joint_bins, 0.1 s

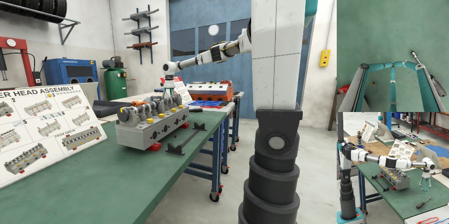R joints 91 52 -101 47 -82 79 -54, 657 -490 833, 1 0 -100, -67 -75 -1, 5, tips 0 -8 199, 8 5 199, -8 5 199. Torso joints 320. Base. Camera 21 511 1083, 53 -82 -23, -84 -54 -4

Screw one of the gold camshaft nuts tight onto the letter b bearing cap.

138 132 127 143 126 135 114 0 128 128 128 128 128 128 128 128 128 128 128 128 128
